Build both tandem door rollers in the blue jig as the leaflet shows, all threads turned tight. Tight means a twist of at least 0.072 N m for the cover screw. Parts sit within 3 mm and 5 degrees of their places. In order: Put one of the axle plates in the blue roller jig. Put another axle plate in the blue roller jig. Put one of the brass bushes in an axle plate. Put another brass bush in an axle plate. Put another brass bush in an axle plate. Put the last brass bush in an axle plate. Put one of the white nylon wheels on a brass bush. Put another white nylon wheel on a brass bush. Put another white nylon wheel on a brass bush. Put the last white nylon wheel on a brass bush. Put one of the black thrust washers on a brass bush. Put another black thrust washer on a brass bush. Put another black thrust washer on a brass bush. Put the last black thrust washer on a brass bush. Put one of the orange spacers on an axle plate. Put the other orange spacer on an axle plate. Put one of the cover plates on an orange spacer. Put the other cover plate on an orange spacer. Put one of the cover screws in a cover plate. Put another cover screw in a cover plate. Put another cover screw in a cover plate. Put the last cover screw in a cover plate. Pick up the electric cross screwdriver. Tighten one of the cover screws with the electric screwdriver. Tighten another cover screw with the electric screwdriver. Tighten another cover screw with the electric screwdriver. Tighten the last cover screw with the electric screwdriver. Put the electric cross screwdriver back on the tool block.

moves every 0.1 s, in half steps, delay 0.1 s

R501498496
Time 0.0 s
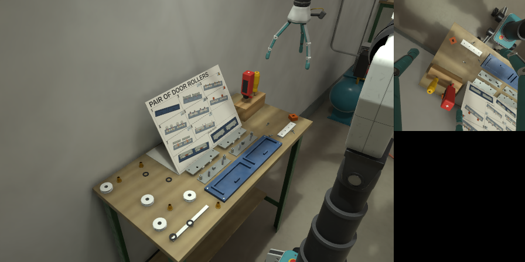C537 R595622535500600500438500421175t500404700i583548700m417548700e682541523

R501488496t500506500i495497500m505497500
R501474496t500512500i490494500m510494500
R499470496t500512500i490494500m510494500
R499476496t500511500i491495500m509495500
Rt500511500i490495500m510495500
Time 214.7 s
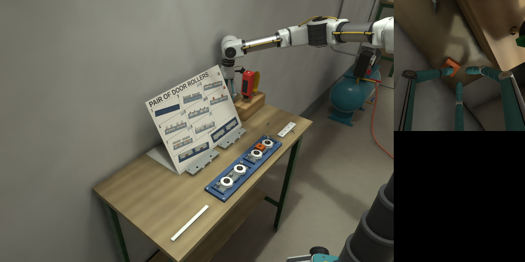C537 R530692562492599493480491402029t500479699i518511700m482510699e619596535

hold
Rt500495500i499499500m501500500
hold
Rt500495500
Rt500494500
Rt500494500
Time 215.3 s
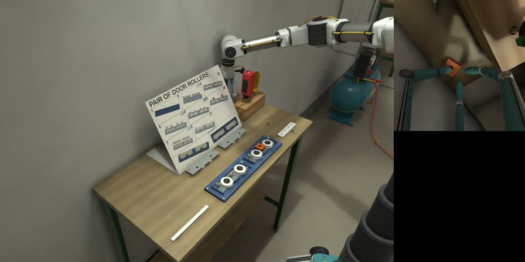C537 R530692562492599493480492402031t500474699i517510700m483510699e619595535

Rt500494500
Rt500494500
Rt500494500
hold
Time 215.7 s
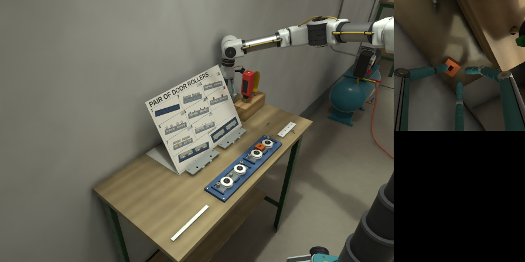C537 R530692562492599493480492402036t500466699i517510700m483510699e620595535

hold
hold
R504498501508506501500
R505502505516510502500
R505510505518512503500
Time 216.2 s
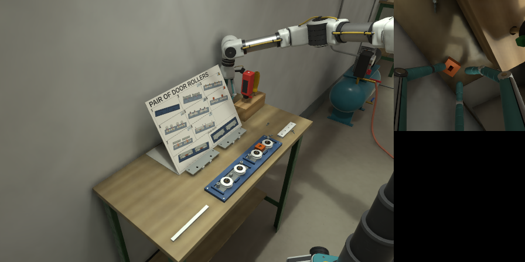C537 R529692562492599494479492403039t500462699i517510700m483510699e620595535

R505516505514508502500
R502518500
R500518500504502501500
hold
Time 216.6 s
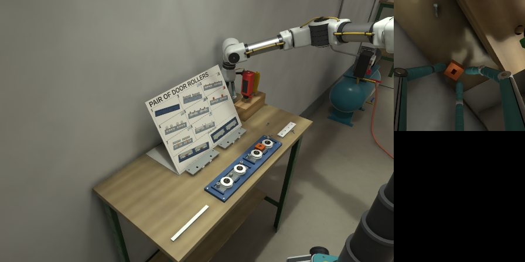C537 R530694564491600502474499403039t500462699i517510700m483510699e622596536

R503506496
hold
hold
hold
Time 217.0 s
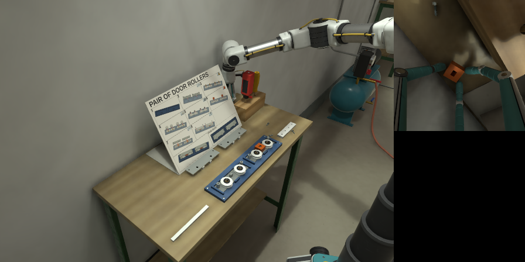C537 R530696564491600502474500403039t500462699i517510700m483510699e622597536

Rt500505500i496498500m503498500
hold
Rt500505501i496497500m504498501
Rt500504500i496497499m504498500
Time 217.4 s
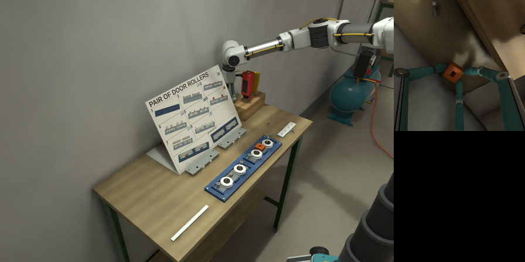C537 R530697564491600503474500403033t500466700i514509700m485509699e622597536

Rt500504500i496496499
Rt500506500i495495499
Ri496494499m503497499
Ri495493498m504496499
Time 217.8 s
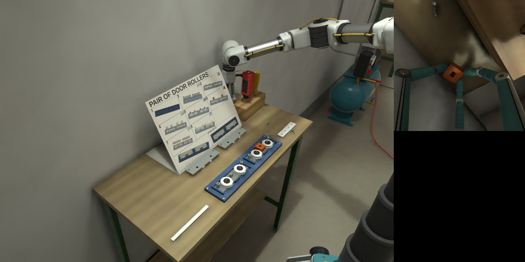C537 R530696564491600503474500403029t500467701i513509700m488508700e622597536

Ri496492497m504495498
hold
hold
R502486498
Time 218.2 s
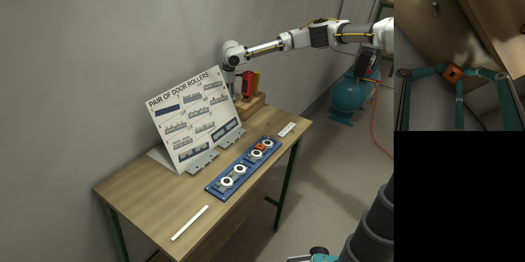C537 R530696564491600503474500403028t500466701i513507700m489506699e622597536

R504472501502500500500
R508454503506500503500
R513438506511500506500
R513424506
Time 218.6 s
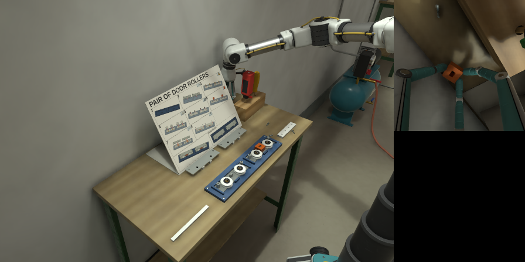C537 R530693565491599504474501403028t500466701i513507700m489506699e623596537

R511412506507502505500
R508404503
R506400503
R506398501e512458512
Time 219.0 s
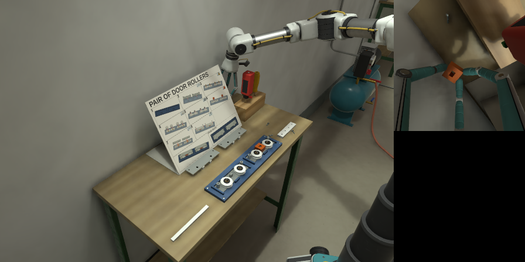C537 R531680566488599508473505404028t500466701i513507700m489506699e629591540

R506396501e511460510
R508394499
R510392497
R515388494500500500500
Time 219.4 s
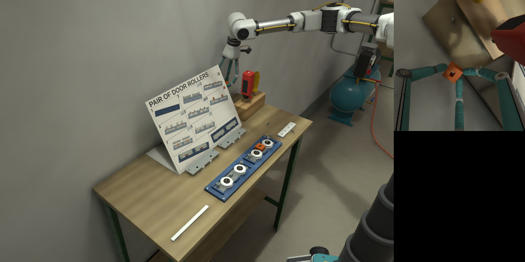C537 R532664567488599508473505404028t500466701i513507700m489506699e632585543

R518386488
R523386481500504500500
R530388472500510502500
R541394457500518502500
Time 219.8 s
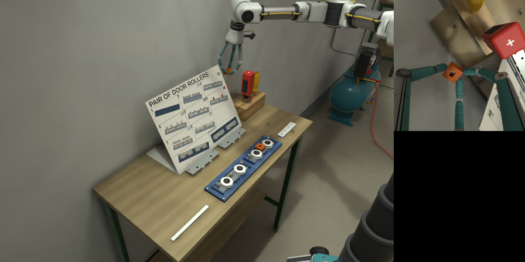C537 R535647565487599508472505404028t500466701i513507700m489506699e635580544

R553406441498526502500
R564430418494538501500
R573458401490546499500e559484513
R577484388490554499500e555486512
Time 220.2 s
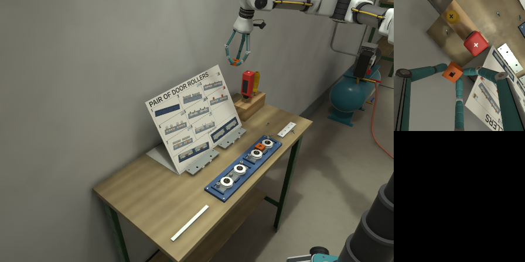C537 R542634556487599509458503409028t500466701i513507700m489506699e642576546

R574500379488558498500
R563518372488562498500
R547532367488566498500
R527548367490566497500
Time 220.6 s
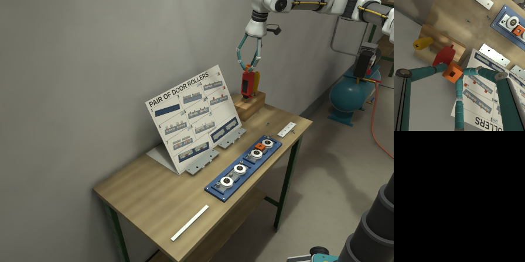C537 R553634538490599507433499426028t500466701i513507700m489506699e650574548

R509560366490566497500
R497568366490566497500
R489570367492566499500
R487572369492566499500
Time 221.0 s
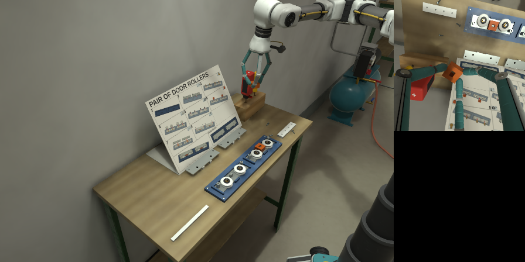C537 R555644518494600506411497454028t500466701i513507700m489506699e646577547

R482572370494564499500
R476572371494564499500
R472570371496562497500e414544463
R464568370496560497500e406544454
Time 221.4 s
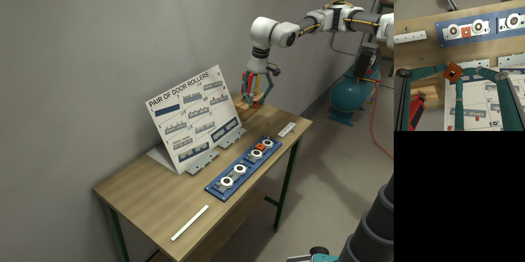C537 R551655498496600505401497487028t500466701i513507700m489506699e634584544

R458564371498556498500
R450564371500554498500
R444560373500552498500
R439556376502548498500
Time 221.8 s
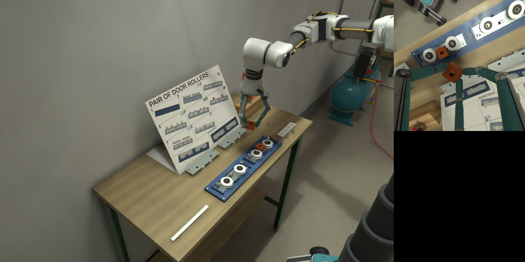C537 R545666479500600504402499518028t500466701i513507700m489506699e617591535

R435554377502546498500
R431554377505544497500
R429552379505544497500e405538389
R434554385505542497500e415534389
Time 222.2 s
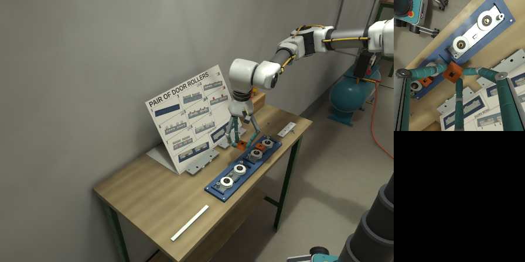C537 R534675460503600506409501541028t500466701i513507700m489506699e601599521

R442556399504536499500
R460556426502526500500
R476552456
R491536480
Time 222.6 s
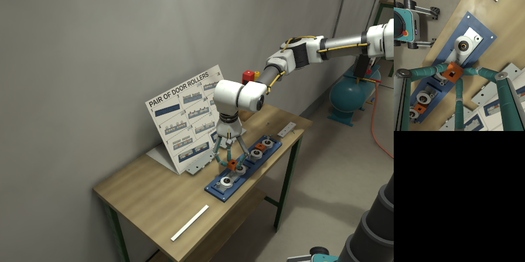C537 R525684446507600507418501558028t500466701i513507700m489506699e588605504

hold
hold
hold
hold
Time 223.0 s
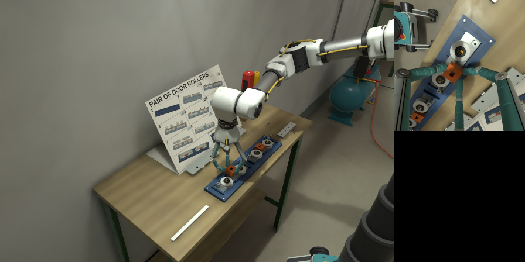C537 R525687445506600507419501559028t500466701i513507700m489506699e588607502

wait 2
R501498496
R501502496499502496500
R501506496497504493500
R503510496497504493500
R502510498
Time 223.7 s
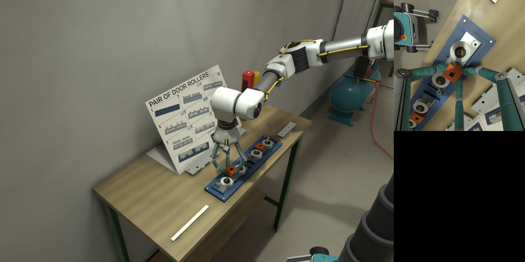C537 R525688444507600506420502559028t500466701i513507700m489506699e588607501

R503510496
R503510496
R503512496
R503512496
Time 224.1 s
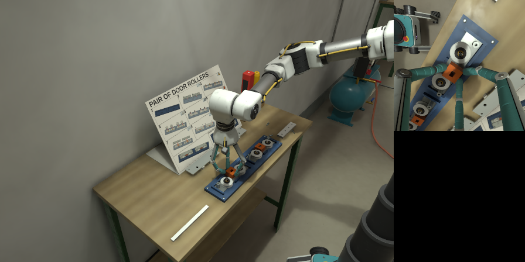C537 R525690444509599505420504560028t500466701i513507700m489506699e588608500

R503512496
R503510496
R503508496
hold
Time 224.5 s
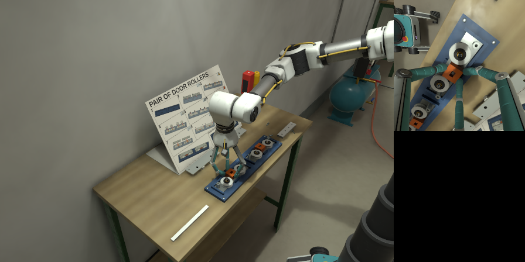C537 R525692444509599505420504560028t500466701i513507700m490506699e588609500

hold
hold
Rt500505499i497495498m499500500
Rt500502500i499498500m499500500
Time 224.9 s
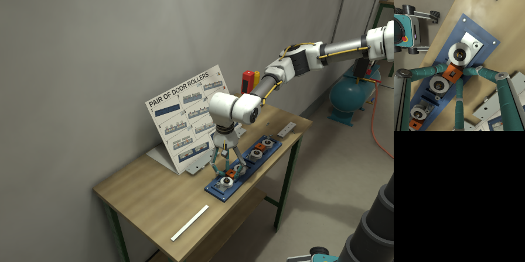C537 R525693444509599505420504560028t500466701i513507700m489506699e588610500

Rt500499500i501500500
Rt500498500i501500500m499500500
Rt500497500i502500500
Rt500497500i502500500m498501500
Rt500495500i507503500m493503500
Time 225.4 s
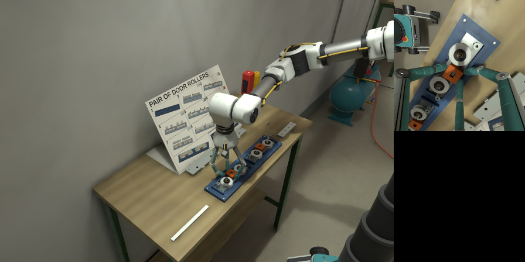C537 R525693444509599505420504560032t500463701i514509700m488508699e588610500

Rt500492499i516509500m481510500
Rt500490499i518510500m479511500
Rt500495499i516509500m486508500
Rt500501499i511507500
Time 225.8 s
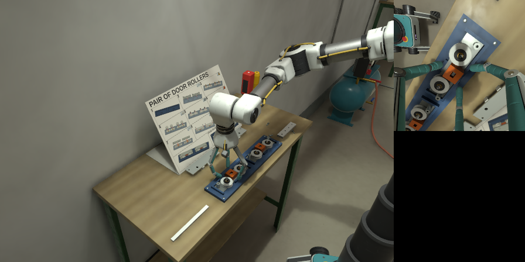C537 R525693444509599505420504560065t500453700i529517699m468518699e588610500

Rt500504499i507505500
Rt500505500i500501500
Rt500504500i497498500
Rt500504500
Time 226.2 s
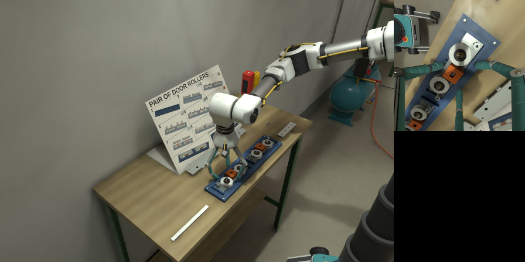C537 R525693444509599505420504560070t500458700i537522699m466520699e588610500

Rt500502500
R500494498
R500480500500502500500
R497464504502510502500
R486458514503528507500
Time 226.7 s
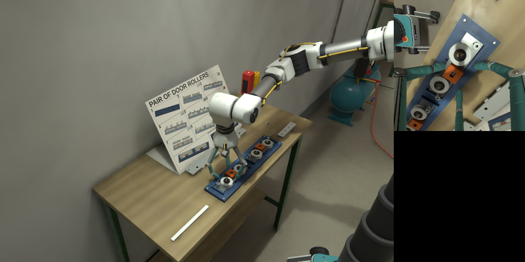C537 R525692444509599505420504560066t500461700i534520699m466520699e588609500

R476460525505548511500e504486517
R465468535506566515500e506490517
R462476541506574517500e508494517
R460484541505578519500
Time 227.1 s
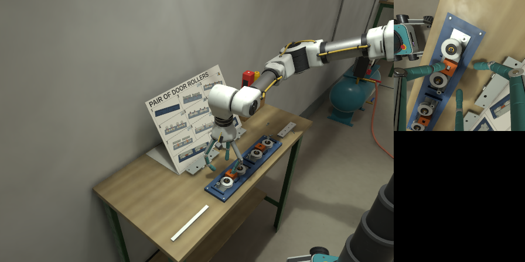C537 R521687447506600505434500575066t500461700i534520699m466520699e588607502

R460490541505578519500
R460500541503578519500
R460510541501578520500
R460518539499578520500
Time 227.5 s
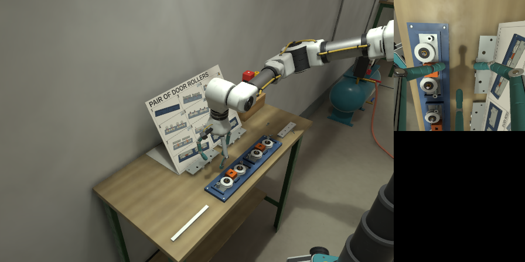C537 R514685454499600507471493595066t500461700i534520699m466520699e590608503

R464524539499574520500
R471528530500558516500e510520497
R481534519500540512500
R491526509
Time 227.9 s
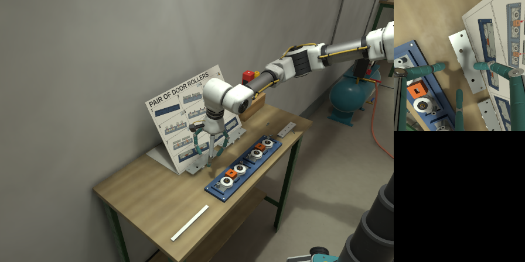C537 R508689461492599508511493599066t500461700i534520699m466520699e592612503

R498516502501510504500
hold
hold
hold
